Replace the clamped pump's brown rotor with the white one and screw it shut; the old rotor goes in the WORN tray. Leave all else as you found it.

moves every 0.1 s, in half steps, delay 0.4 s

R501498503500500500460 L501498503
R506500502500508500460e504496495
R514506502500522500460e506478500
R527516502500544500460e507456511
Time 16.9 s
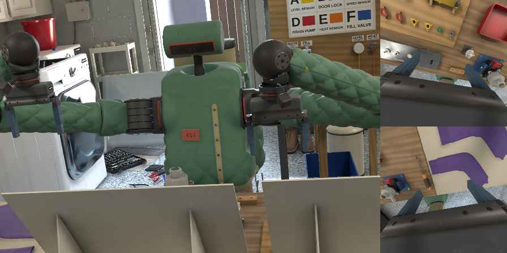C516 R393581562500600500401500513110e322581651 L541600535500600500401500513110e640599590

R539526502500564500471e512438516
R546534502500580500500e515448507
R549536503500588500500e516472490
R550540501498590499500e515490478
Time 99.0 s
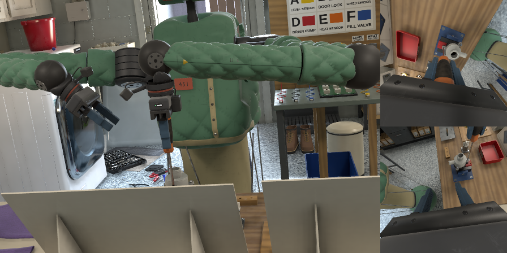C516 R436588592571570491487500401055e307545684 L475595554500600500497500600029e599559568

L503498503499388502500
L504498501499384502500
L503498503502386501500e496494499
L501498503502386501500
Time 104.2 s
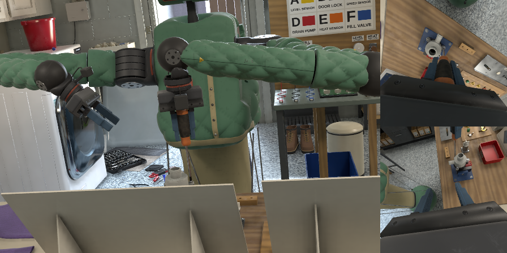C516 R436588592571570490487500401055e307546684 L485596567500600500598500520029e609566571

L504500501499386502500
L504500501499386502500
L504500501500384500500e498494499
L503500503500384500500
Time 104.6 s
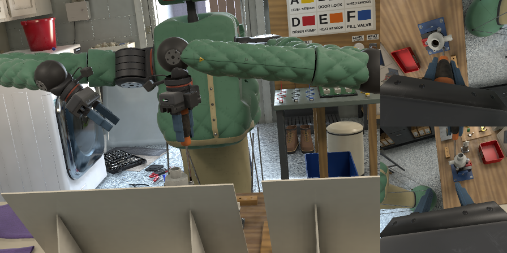C516 R436588592571570490487500401055e307546684 L485596567500600500552500586029e609564571

L503500503500386500500
L503500503500386500500e500490500
L503500503500384500500
L503500503500386500500
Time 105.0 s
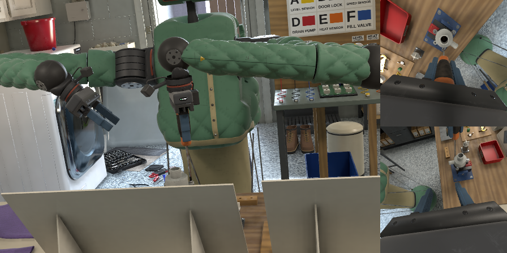C516 R436588592571570490487500401055e307546684 L486596567500600500474500596029e610562572

L503500503500384500500
L501500503500386500500e496488499
L501500503500388500500
L501498503500386500500
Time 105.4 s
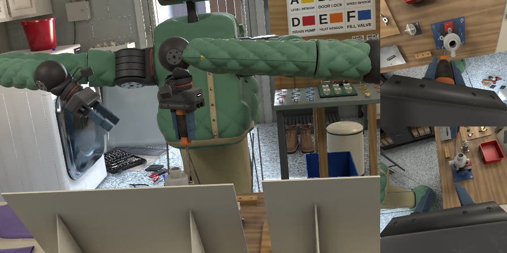C516 R436588592571570491487500401055e307546684 L486596567499600500412500548029e611559572

L503496503500384500500
L503492503500392500500e498486499
L503490503500458500500e496492499
L503492503500546500500e490504497
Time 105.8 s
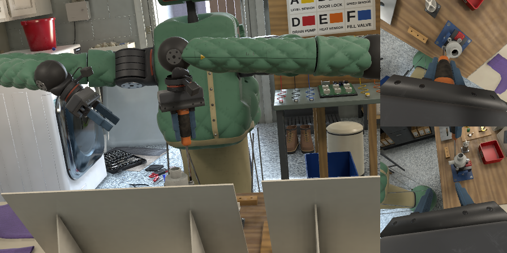C516 R436588592571570490487500401055e307546684 L486596567500600500405500470029e611556573

L501496503500600500500e489520494
L502496501500612500500
L502498501500614500500
L502498501500614500500e491518495
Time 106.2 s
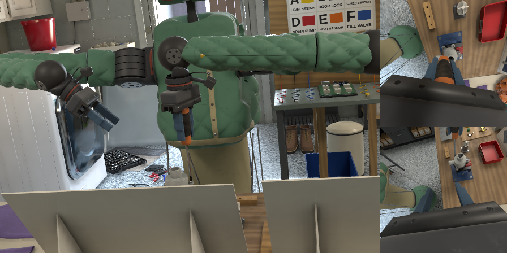C516 R436588592571570491487500401055e307546685 L486595567500600500437500422029e611554573

L501496503500616500500
L503496503498614499500
L503498503500612500500e495518496
L502496501500616500500
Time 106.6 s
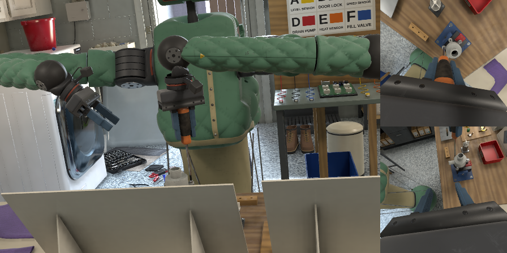C516 R436588592571570490487500401055e307546684 L486595567500600500402500479029e611557572

L502496501500616500500
L501498503498614499500
L502498501498612499500e489514496
Re504500489 L502496501500612500500
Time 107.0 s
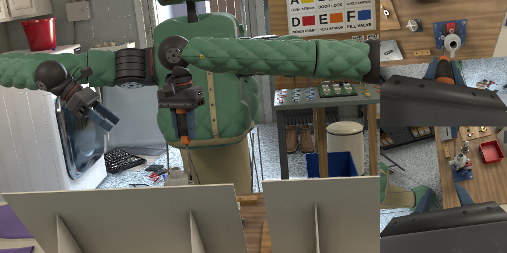C516 R436588592571570490487500401055e307546685 L486595567500600500417500556029e610559572

L501496503500614500500
L501494503500614500500
L503502503498614499500
L501498503500614500500
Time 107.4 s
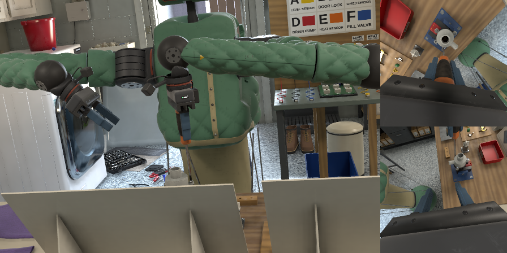C516 R436588592571570490487500401055e307546685 L486595567500600499485501599029e610562572

L501496503500614500500e493516496
L501496503500616500500
L503496503498616499500e492508498
L503498503498614499500
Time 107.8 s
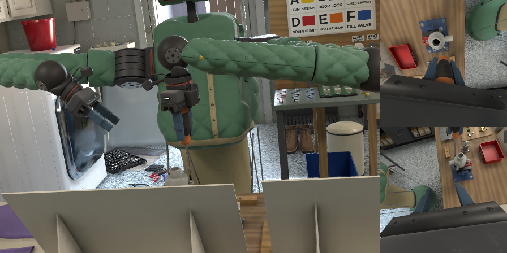C516 R436588592571570491487500401055e307546685 L486595567500600500561500579029e609564571

L503498503500614500500
L501498503500612500500
L501496503500614500500e490512497
L503496503500614500500
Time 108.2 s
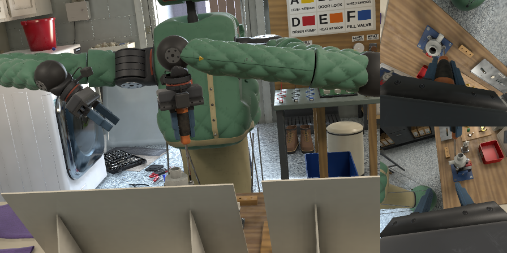C516 R436588592571570491487500401055e307546685 L485595567500600500599500511029e608566571

L503500503500596500500e496506499
L503504503500554500500e498498499
L503504503e500486500
hold
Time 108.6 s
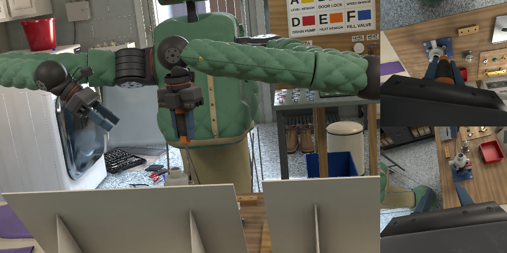C516 R436588592571570491487500401055e307546684 L485595567500600499577500436029e608569571

hold
hold
L502502501502454501500
L502502501501410503500
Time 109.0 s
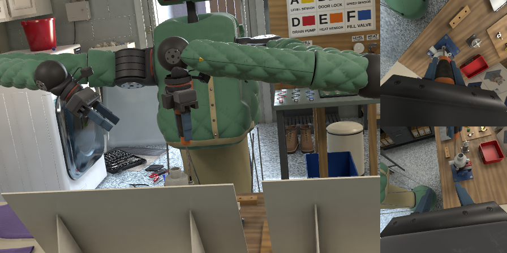C516 R436588592571570490487500401055e307546684 L486595567500600499542499409029e608567571

L501502503499386502500
L501500503499384502500e500494500
L502498501500386500500
L502498501502384501500
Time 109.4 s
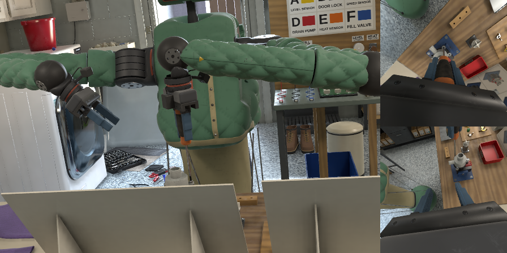C516 R436588592571570491487500401055e307546684 L486595567500600499551499414029e609566571

L502498501499386502500e500494500
L501498503499386502500
L502500501499384502500
L502498501500386500500e494496498
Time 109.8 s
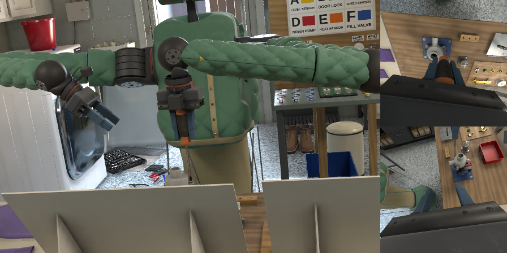C516 R436587592571570490487500401055e307545684 L486596567500600500598500478029e609564571

L502498501499384502500
L504498501499384502500e502492501
L504500501499386502500
L504500501500384500500e500490500
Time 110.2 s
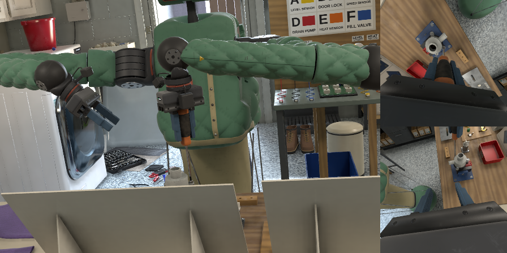C516 R436588592571570490487500401055e307546684 L485596567500600500584500555029e609562572

L501498503500388500500
L501498503500386500500
L501500503500388500500e498488499
L503500503500386500500
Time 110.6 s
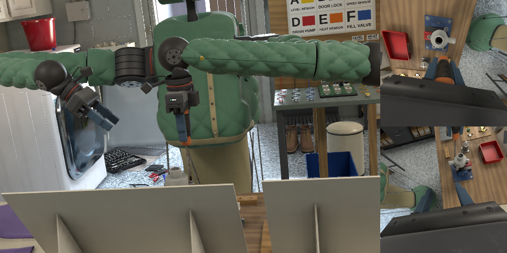C516 R436587592571570490487500401055e307545684 L486596567499600500517500599029e610560572

L503500503500386500500
L503498503500386500500
L503500503500386500500e500490500
L503500503500386500500
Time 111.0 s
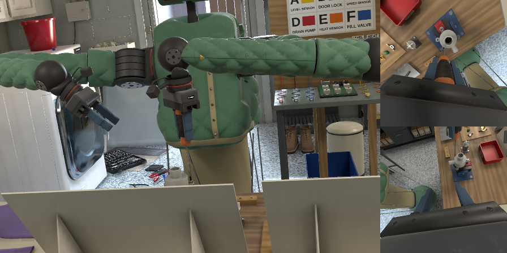C516 R436588592571570491487500401055e307546684 L486595567500600500441500581029e610557572

L503500503500386500500
L501498503500386500500e496488499
L501496503500384500500
L501492503500388500500
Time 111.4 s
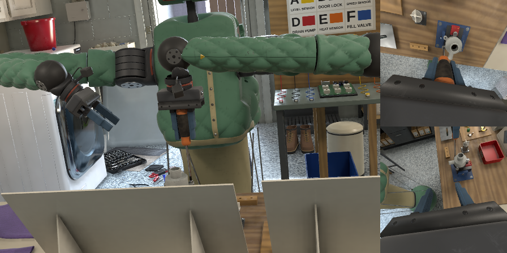C516 R436588592571570491487500401055e307546684 L486595567500600500401500513029e611554573

L503490503500440500500e494488500
L503492503500528500500
L503494503500592500500
L502496501500612500500
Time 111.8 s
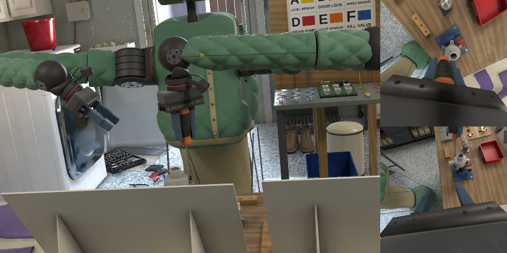C516 R436588592571570491487500401055e307545684 L486595567500600500428500430029e611550573

L502498501500612500500e495520494
L502498501500612500500
L503496503500614500500
L503498503500612500500e491520495
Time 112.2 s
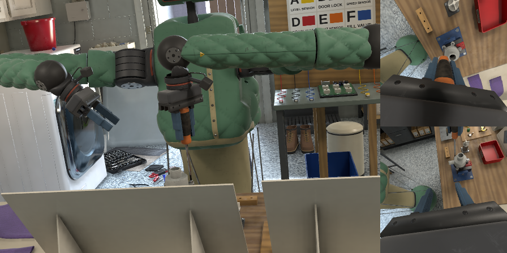C516 R436588592571570490487500401055e307546685 L486595567500600500420500440029e611550573

L502498501500612500500
L502496501498614499500
L501496503498614499500
L501498503500612500500e493516496
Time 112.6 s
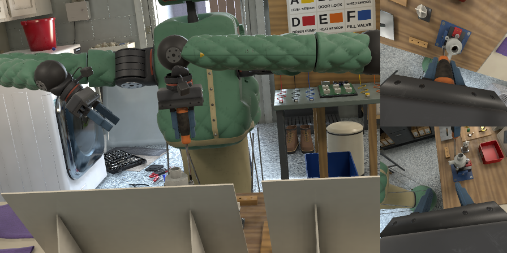C516 R436588592571570491487500401055e307546685 L486595567500600500401500516029e611554573

L501498503500612500500
L502496501500616500500
L501496503500616500500
L501498503500612500500e493516496
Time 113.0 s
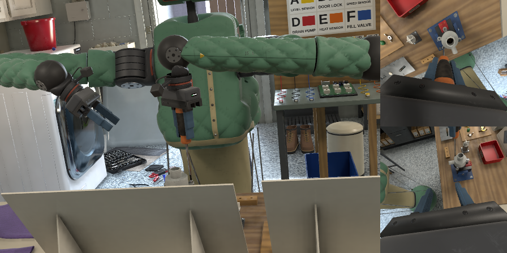C516 R436588592571570490487500401055e307546685 L486594567500600499444501583029e610557572

Re504500489 L501498503498612499500
L502496501498614499500e495512496
Re503506490 L503498503500616500500
L501494503500616500500e490510497
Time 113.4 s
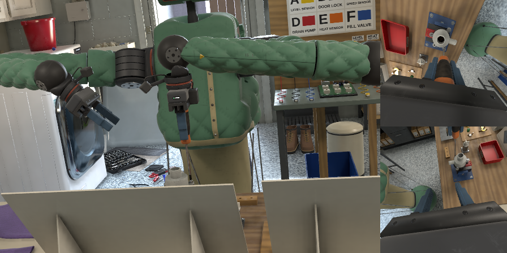C516 R436588592571570490487500401055e307546685 L486594567500600500521500598029e610560572

L503502505500614500500
L502494501500614500500
L504496501500614500500e497516497
L503498503498612499500
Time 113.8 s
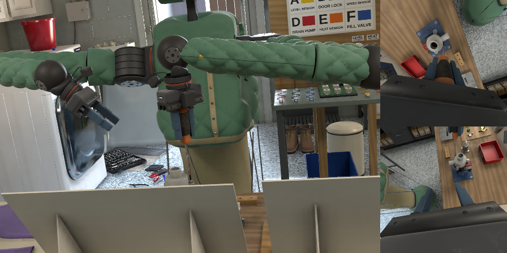C516 R436587591571570490487500401055e307544684 L485594567500600499585500552029e609562571

L503496503498616499500
L503500505500616500500e490516497
L501498503500586500500
L502500501500508500500
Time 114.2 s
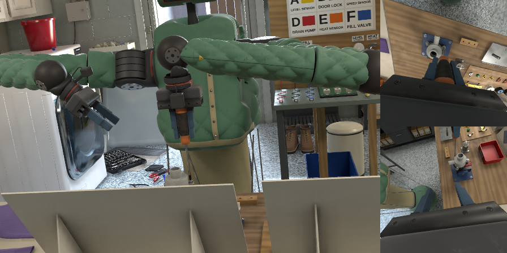C516 R436588592571570491487500401055e307546685 L485595567500600500597500475029e609565571

L502504501500432500500
L501504503499392502500e496496499
L501502503499386502500
L502498501499384502500
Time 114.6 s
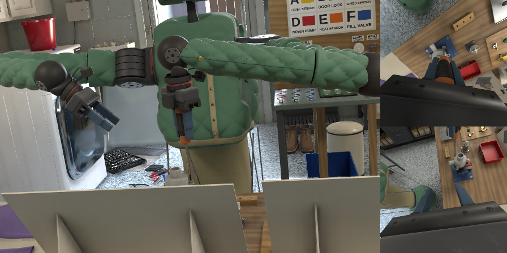C516 R436588592571570491487500401055e307545685 L485595567500600499554499416029e608567571

L502498501499384502500
L502498501499384502500e500494500
L502498501499384502500
L502498501499386502500
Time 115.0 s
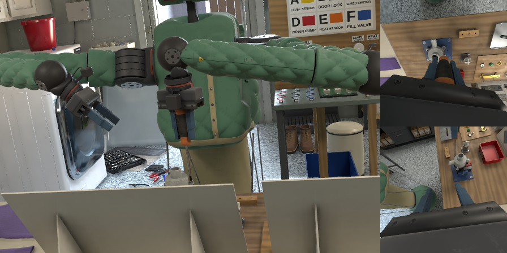C516 R437588592571570490487500401055e307545684 L485595567500600499592500462029e609565571

L502498501499384502500e500494500
L504498501499384502500
L504498501500388500500
L504498501500386500500e498492499
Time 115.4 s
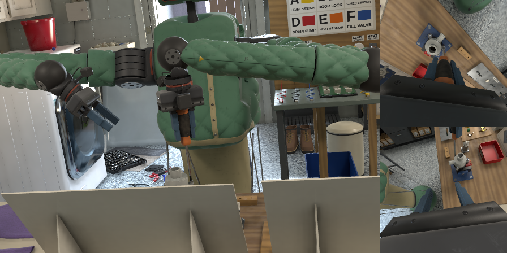C516 R436588592571570491487500401055e307545684 L485595567500600500592500540029e609564571

L501498503500384500500
L503498503498386499500e498488499
L503498503498386499500
L504500501500386500500e500492500
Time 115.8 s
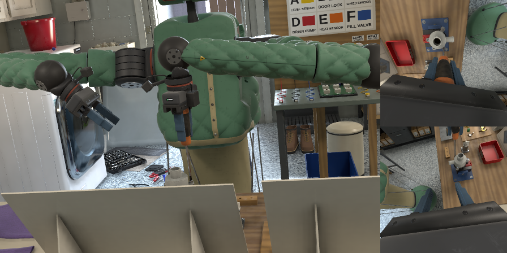C516 R436588592571570490487500401055e307545685 L486595567499600500534500594029e610562572

L504500501500384500500
L503500503500388500500
L503498503500384500500e498490499
L503500503500388500500
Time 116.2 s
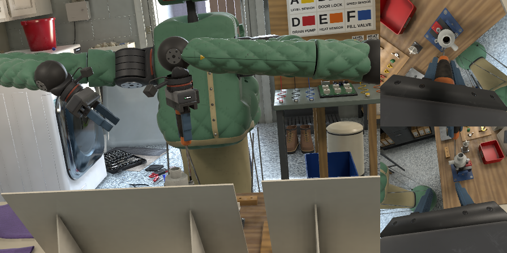C516 R436588592571570491487500401055e307545685 L486595567500600499455500590029e610559572

L503500503500386500500e498488499
L501500503500386500500
L501500503500384500500e496488499
L501500503500386500500
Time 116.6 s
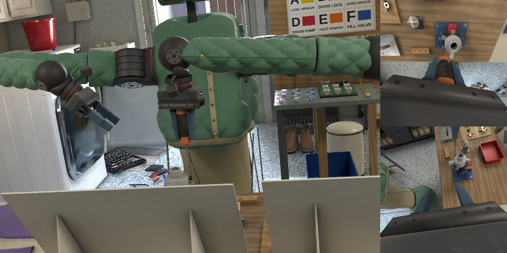C516 R436588592571570491487500401055e307545684 L486595567499600499404500529029e611556573

L501500503500388500500e498486499
L503500503500424500500
L503500503500466500500
hold
